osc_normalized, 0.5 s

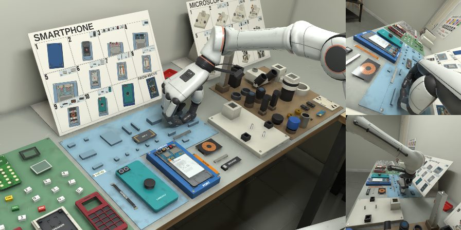R 615 293 -1, 0 0 -100, -22 97 0, 0, tips 24 55 155, 26 78 157, 9 62 105, -14 57 93, -31 56 84. Base. Camera -299 764 740, 74 -36 -57, -36 -93 11

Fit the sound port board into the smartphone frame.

[0.000, 0.001, 0.034, 0.000, 0.000, 0.000, 1.00, -0.001, 0.012, 0.000, 0.001, -0.007, -0.001, 0.001, -0.002, -0.049, -0.003, 0.003, -0.042, 0.003, 0.009, -0.034, 0.000, 0.000, 0.000]
